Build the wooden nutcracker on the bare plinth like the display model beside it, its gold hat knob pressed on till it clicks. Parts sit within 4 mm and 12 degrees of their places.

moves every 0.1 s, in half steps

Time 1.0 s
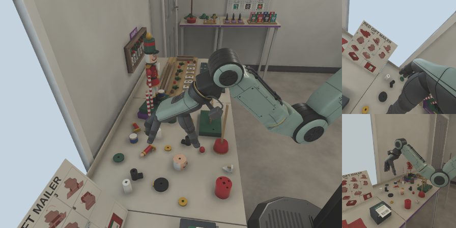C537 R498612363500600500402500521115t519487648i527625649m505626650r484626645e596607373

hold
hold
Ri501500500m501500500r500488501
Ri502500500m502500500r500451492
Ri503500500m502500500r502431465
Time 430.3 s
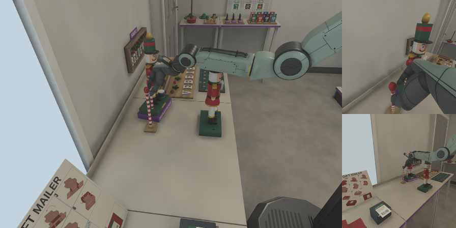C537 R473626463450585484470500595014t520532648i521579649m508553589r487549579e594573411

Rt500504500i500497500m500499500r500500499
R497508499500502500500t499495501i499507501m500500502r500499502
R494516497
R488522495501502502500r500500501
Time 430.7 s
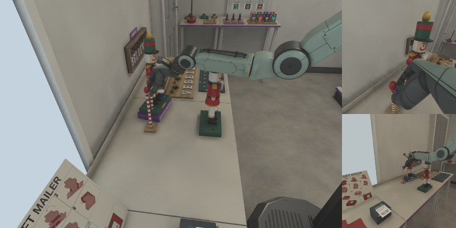C537 R473628463450585484471501596016t520531648i520581650m508552590r487548580e593572410

R484524495
R486522496500500500500
R492516498
R495508498
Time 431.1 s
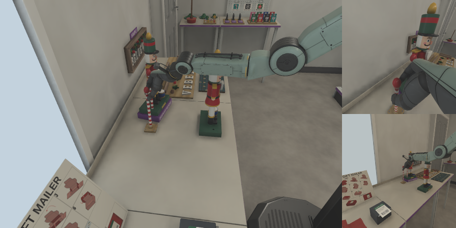C537 R470633462449585485471500596018t520531648i520582650m508553590r487548580e589569411

hold
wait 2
Rt500502500i500498500
Rt500504500i500497500
Ri500497500
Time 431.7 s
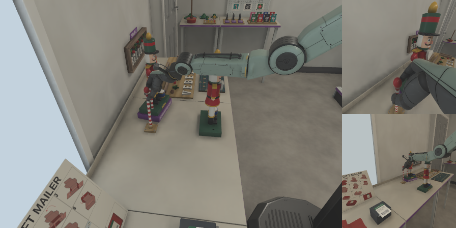C537 R470633462449585485471500596015t520532648i521581650m508552590r487548580e589569411

Rt500503500i500496500
Rt500503500
Ri500496500
Rt499503500i500496500
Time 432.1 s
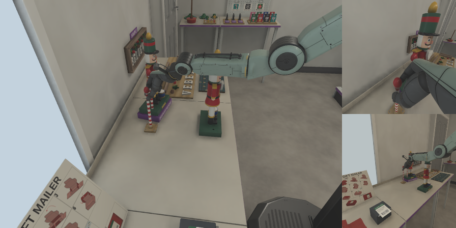C537 R470633462449585485471500596009t520536648i521577650m508552590r487548580e589569411

Ri500496500
Rt500503500i501496500
Rt500503500i500496500
Ri500496500
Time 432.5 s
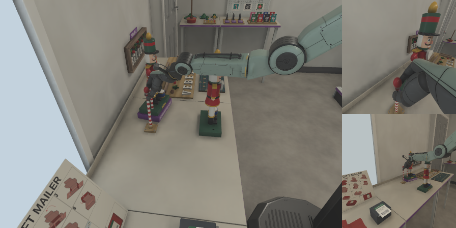C537 R470633462449585485471500596003t519540648i521572650m508552590r487548580e589569411

Rt500503500i500496500
Rt500501500i500498500
Rt501503499i501497499m500500499r500500499
Rt501507498i501493497m500500496r500500497
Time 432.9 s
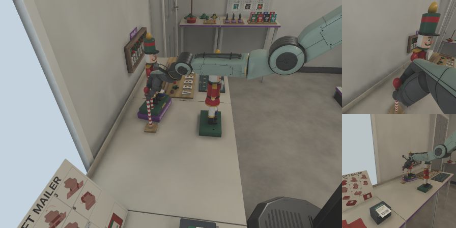C537 R470633462449585485471500596002t519540648i522570650m508553590r487548580e589569411

Rt501510497i502490496r500500496
R500494500m500500496r500500496
R500484500t501510497m500500496r500500497
R500478500m500500496r500500497
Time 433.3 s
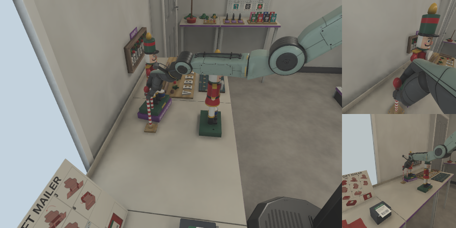C537 R470632462449585485471500596000t520541648i522568649m508553584r487549575e589569411

R500474500m500500496r500500497
R500474500m500500496r500501497
R500478500500502500500m500500496r500501497
R504484498500506500500
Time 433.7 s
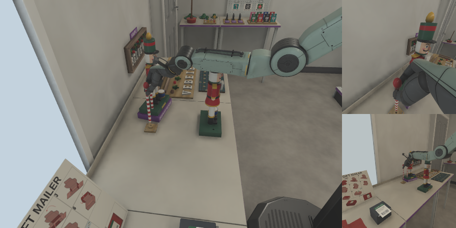C537 R470627462449585485472500596000t519542648i522569649m508553579r487549571e590570410

R507492496500508500500m500501497r500501497
R515496490500512500500
R528496485500518500500
R547494477500522500500r500502499
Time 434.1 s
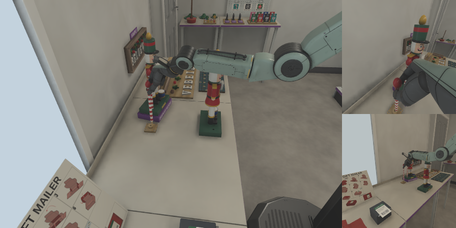C537 R473625460448585490481500598000t519542648i522569649m508554576r487550568e593574407

R564490467500524500500
R578490459500526500500
R590488455500528500500
R593488454500528500500
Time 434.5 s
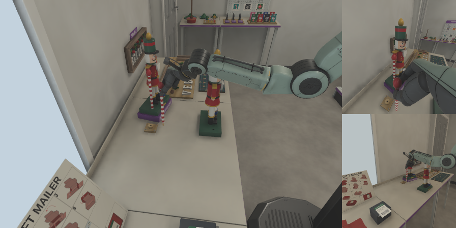C537 R490623452446584501501500600000t519542648i522569649m508554576r487552567e606585398

R591488454500528500500
R593490458499530498500
R594488460499532498500
R593486462500534500500
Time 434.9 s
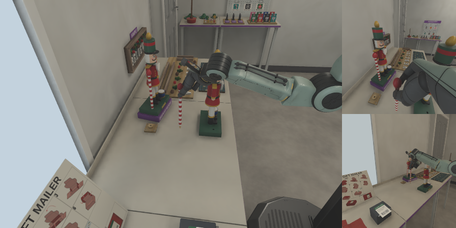C537 R511620443447584513524500597000t519542648i522569649m508554576r487552567e620592390

R593486470500534500500
R591488480499536498500
R588490490499536498500
R585496506499536498500
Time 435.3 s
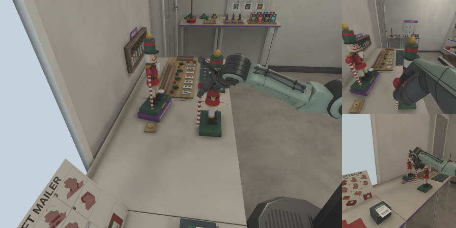C537 R531616438452584526549501587000t519542648i522569649m508554576r487552567e629595386

R588506520501534497500
R582518528501530497500t503510497
R565530528498522496500
R544536522498516496500
